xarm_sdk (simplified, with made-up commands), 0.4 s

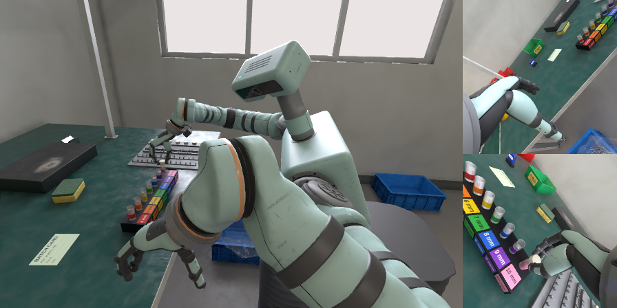R 611 -75 79, -1 1 -100, 93 37 -1, 13, tips 13 26 105, 20 52 105, 5 52 105. L 355 434 194, 0 0 -100, -100 0 0, 81, tips 13 10 103, 18 -89 104, 3 -90 105. Base. Camera 224 648 494, 17 -88 -44, -98 -19 1
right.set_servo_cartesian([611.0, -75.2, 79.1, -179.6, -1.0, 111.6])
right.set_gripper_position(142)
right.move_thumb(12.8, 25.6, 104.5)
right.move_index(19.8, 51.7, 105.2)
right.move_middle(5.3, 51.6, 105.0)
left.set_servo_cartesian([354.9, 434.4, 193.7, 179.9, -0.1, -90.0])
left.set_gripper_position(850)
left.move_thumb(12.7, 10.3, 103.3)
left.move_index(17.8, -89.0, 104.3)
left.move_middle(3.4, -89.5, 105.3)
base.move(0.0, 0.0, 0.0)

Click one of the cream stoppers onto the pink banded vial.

right.set_servo_cartesian([611.4, -75.5, 78.2, -179.6, -1.0, 111.6])
right.set_gripper_position(177)
right.move_thumb(12.7, 24.4, 104.6)
right.move_index(20.4, 54.2, 105.3)
right.move_middle(5.3, 54.1, 105.2)
left.set_servo_cartesian([355.2, 434.2, 193.5, 179.9, -0.1, -90.0])
base.move(0.0, -0.1, 0.0)
